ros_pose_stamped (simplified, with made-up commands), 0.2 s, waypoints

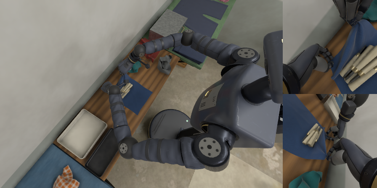R 628 -27 80, 34 -5 -94, 14 99 0, 0, tips 15 40 124, 16 55 125, 6 45 63, -10 43 56, -22 42 51. L 644 115 14, -2 0 -100, -95 32 2, 5, tips 16 -40 122, 24 -60 125, 6 -59 124, -10 -40 65, -21 -39 58. Base. Camera 311 347 876, 14 -35 -92, -85 -52 7
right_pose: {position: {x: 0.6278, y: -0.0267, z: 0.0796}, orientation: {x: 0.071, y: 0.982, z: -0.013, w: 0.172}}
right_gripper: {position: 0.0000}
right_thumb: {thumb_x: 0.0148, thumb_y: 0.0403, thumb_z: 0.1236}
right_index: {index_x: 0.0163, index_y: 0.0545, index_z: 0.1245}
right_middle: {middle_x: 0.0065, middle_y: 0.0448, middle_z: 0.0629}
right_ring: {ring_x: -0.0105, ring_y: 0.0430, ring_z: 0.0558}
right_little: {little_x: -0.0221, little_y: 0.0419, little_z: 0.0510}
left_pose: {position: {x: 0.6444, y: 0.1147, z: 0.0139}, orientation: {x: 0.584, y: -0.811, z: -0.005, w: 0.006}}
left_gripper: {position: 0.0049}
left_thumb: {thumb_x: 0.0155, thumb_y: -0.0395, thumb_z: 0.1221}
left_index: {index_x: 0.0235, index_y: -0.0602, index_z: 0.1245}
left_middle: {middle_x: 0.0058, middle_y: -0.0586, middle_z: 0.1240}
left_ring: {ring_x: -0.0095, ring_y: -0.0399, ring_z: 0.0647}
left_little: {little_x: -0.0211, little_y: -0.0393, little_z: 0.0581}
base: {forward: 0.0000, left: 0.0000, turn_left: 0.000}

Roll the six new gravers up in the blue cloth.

right_pose: {position: {x: 0.6281, y: -0.0265, z: 0.0796}, orientation: {x: 0.071, y: 0.983, z: -0.014, w: 0.172}}
right_thumb: {thumb_x: 0.0158, thumb_y: 0.0474, thumb_z: 0.1213}
right_index: {index_x: 0.0174, index_y: 0.0478, index_z: 0.1221}
right_middle: {middle_x: 0.0064, middle_y: 0.0446, middle_z: 0.0631}
right_ring: {ring_x: -0.0102, ring_y: 0.0427, ring_z: 0.0559}
right_little: {little_x: -0.0214, little_y: 0.0412, little_z: 0.0512}
left_pose: {position: {x: 0.6390, y: 0.1171, z: 0.0087}, orientation: {x: 0.585, y: -0.811, z: -0.009, w: 0.008}}
left_gripper: {position: 0.0000}
left_thumb: {thumb_x: 0.0169, thumb_y: -0.0533, thumb_z: 0.1168}
left_index: {index_x: 0.0225, index_y: -0.0515, index_z: 0.1221}
left_middle: {middle_x: 0.0054, middle_y: -0.0516, middle_z: 0.1208}
left_ring: {ring_x: -0.0095, ring_y: -0.0399, ring_z: 0.0617}
left_little: {little_x: -0.0202, little_y: -0.0393, little_z: 0.0551}
